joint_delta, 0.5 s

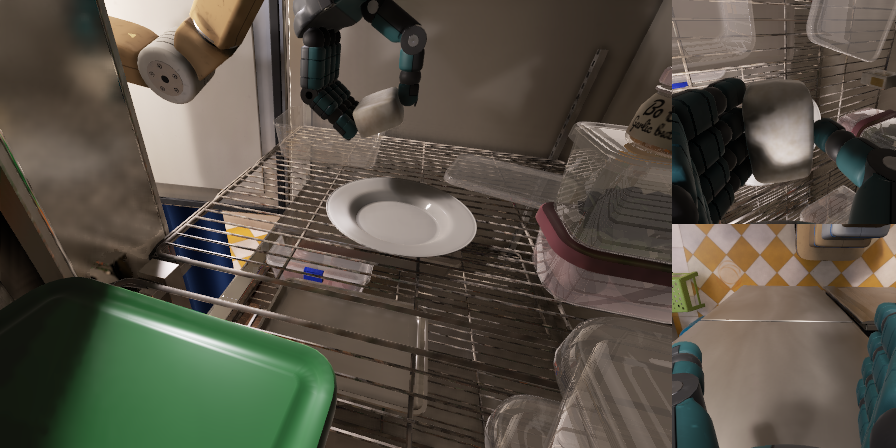R joints 23 139 124 -36 85 118, 290 -340 1475, 0 0 -100, 0 100 0, 156, tips 0 -96 181, 43 93 184, 14 93 184, -14 93 184, -43 93 184. L joints 72 20 69 18 -108 -167, 760 217 1413, 50 0 -86, 86 0 50, 58, tips 0 40 180, 43 -44 183, 14 -44 183, -14 -44 183, -43 -44 183. Torso joints 735. Camera 810 -260 1515, -17 81 -55, 97 24 6

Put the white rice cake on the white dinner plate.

R500502501503499500500 L619419217450619502485t500494499i500503500m500504499r500503499l500503500
